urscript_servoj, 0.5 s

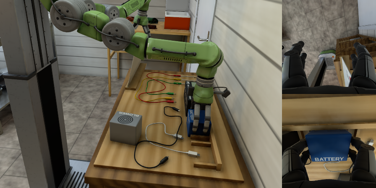R joints 1 35 25 27 147 105 -125, 644 -207 57, 0 0 -100, 1 -100 0, 90, tips 18 -54 147, 18 52 147, -18 53 147, -18 -53 147. L joints 57 -4 70 44 118 136 -127, 297 612 168, -13 13 -98, 95 -25 -17, 126, tips 18 74 147, 18 -74 147, -18 -74 147, -18 74 147. Torso joints 826. Base. Camera 515 -991 535, -10 89 -44, 99 13 3
servoj([0.0188, 0.6076, 0.4365, 0.4757, 2.5633, 1.8361, -2.1776]) # right
rq_move(73) # right
set_thumb([0.018, -0.054, 0.147]) # right
set_index([0.018, 0.052, 0.147]) # right
set_middle([-0.018, 0.053, 0.147]) # right
set_ring([-0.018, -0.053, 0.147]) # right
servoj([0.9900, -0.0783, 1.2201, 0.7710, 2.0514, 2.3779, -2.2107]) # left
rq_move(0) # left
set_thumb([0.018, 0.074, 0.147]) # left
set_index([0.018, -0.074, 0.147]) # left
set_middle([-0.018, -0.074, 0.147]) # left
set_ring([-0.018, 0.074, 0.147]) # left
set_torso([0.826])
set_base([0.000, 0.000, 0.0000])

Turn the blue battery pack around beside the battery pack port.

servoj([0.0182, 0.6122, 0.4340, 0.4733, 2.5625, 1.8364, -2.1761]) # right
rq_move(0) # right
set_thumb([0.018, -0.073, 0.147]) # right
set_index([0.018, 0.074, 0.147]) # right
set_middle([-0.018, 0.073, 0.147]) # right
set_ring([-0.018, -0.073, 0.147]) # right
servoj([0.9914, -0.0807, 1.2229, 0.7721, 2.0513, 2.3791, -2.2128]) # left
set_base([0.000, 0.000, 0.0007])
